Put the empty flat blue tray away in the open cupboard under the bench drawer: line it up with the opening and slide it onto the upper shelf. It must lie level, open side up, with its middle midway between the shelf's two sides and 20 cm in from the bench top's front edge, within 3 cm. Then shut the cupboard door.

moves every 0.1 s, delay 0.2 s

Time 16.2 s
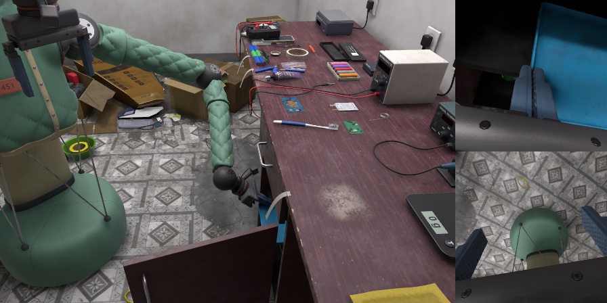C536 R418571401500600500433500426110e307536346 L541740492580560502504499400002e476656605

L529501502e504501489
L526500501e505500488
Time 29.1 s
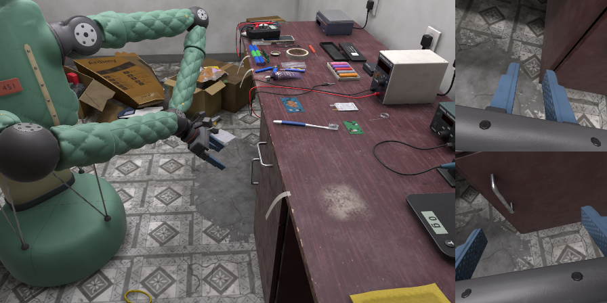C536 R494683492574568502503500400110e396601388 L490713549580560502504499400028e461609650

hold
hold
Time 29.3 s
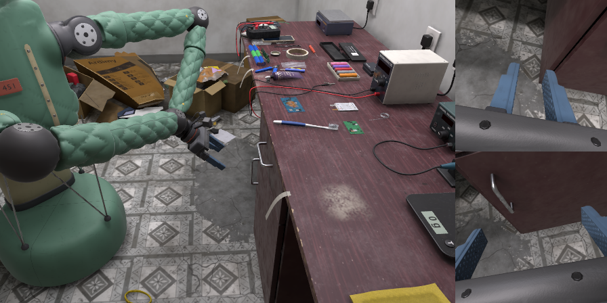C536 R494683492574568502503500400110e396601388 L490713549580560502504499400028e461609650

hold
hold
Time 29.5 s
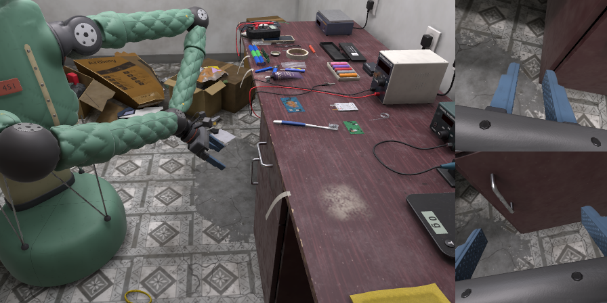C536 R494683492574568502503500400110e396601388 L490713549580560502504499400028e461609650

hold
hold
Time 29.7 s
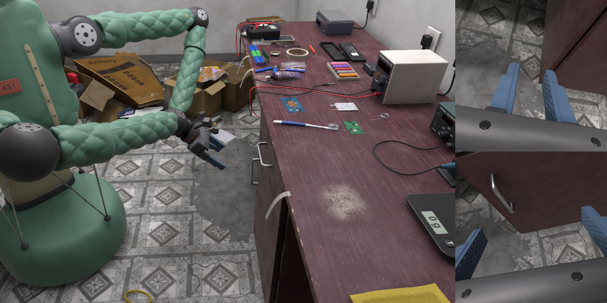C536 R494683492574568502503500400110e396601388 L490713549580560502504499400028e461609650

done
